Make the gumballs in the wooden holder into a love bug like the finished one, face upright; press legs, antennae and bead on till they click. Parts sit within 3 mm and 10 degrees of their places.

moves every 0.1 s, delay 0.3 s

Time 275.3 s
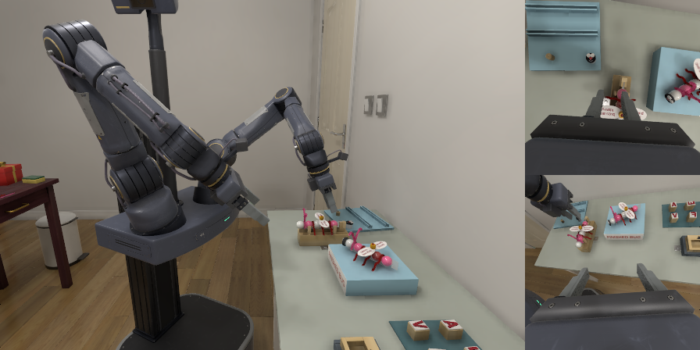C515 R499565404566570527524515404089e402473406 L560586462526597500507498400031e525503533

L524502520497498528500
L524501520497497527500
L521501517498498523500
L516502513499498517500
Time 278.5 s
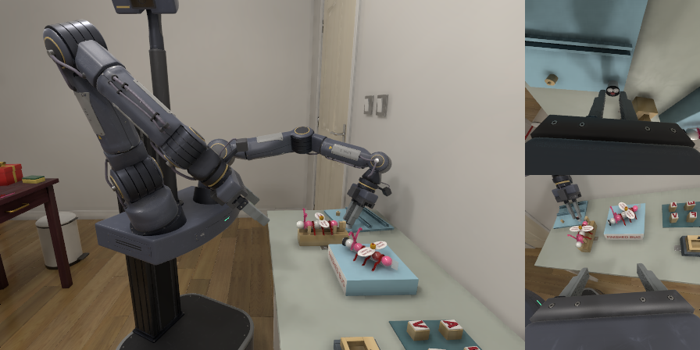C515 R499565404566570527524515404089e402473406 L575604477458591493515500401025e540538529

hold
L499489500500500500497
L498478500500500499496
L495464499500500496508
L490456497501501493500
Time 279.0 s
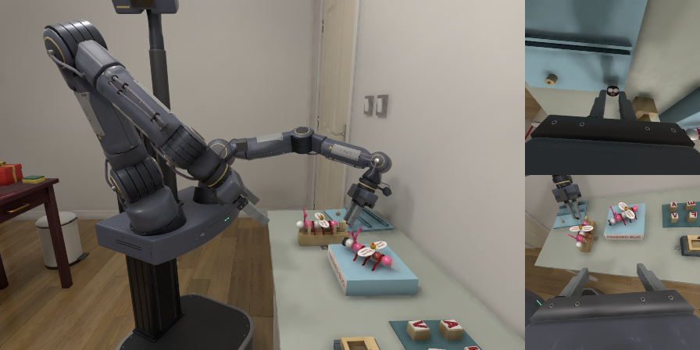C515 R499565404566570527524515404089e402473406 L575604477458591493515500401022e540537529

L482456493502501487508
L473462489502501480500
L467476488502501476500
L464488487502502473500
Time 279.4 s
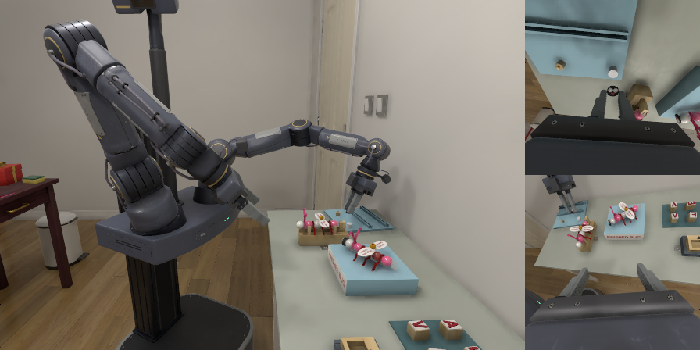C515 R499565404566570527524515404089e402473406 L573589475465594495514499401021e536523534

L463496486503502473500
L462498485503502472500
L463498486503502472500
L463498486502503472500e481475480
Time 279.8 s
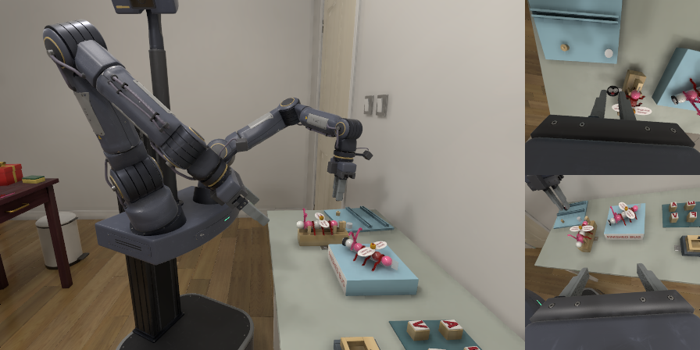C515 R499565404566570527524515404089e402473406 L559580470501600498512498401021e524503540

L462498486503502472500e486482471
L462497486503501472500e491488459
L462495485503501472500e494494448
L463495485502502472500e495501438
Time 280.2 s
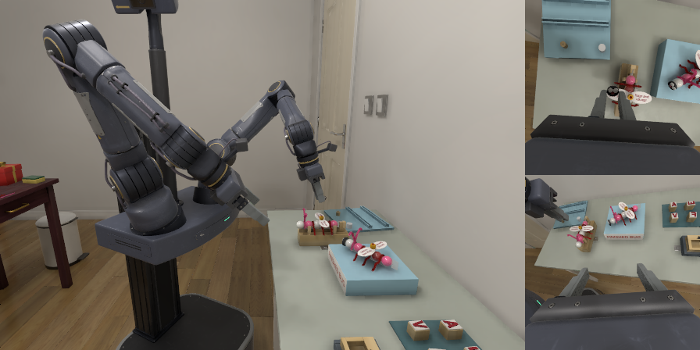C515 R499565404566570527524515404089e402473406 L544579464542591501507497400021e515491532

L463497485502502472500e492509427
L464501486502501473500e487517419
L473515489502501478500e488528423
L483531493501501484500e492538432
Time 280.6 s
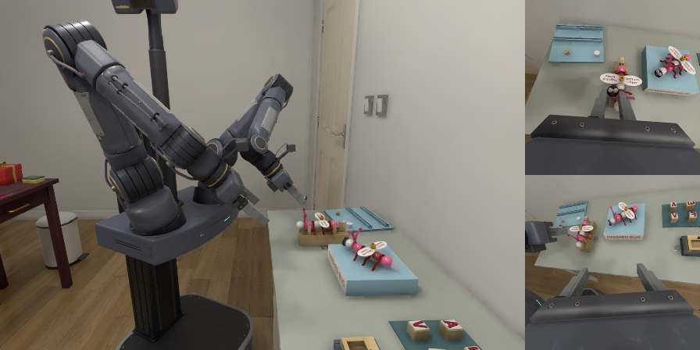C515 R499565404566570527524515404089e402473406 L530578458571571502504499400021e513490515

L495540497501500492500e499539452
L502540500e504535470
L505529502
L505517502
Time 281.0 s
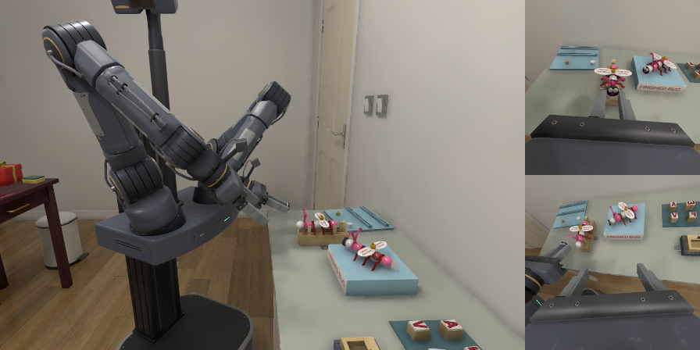C515 R499565404566570527524515404089e402473406 L518587453590543502502500400021e508505479

L504508501
L503504501
hold
hold
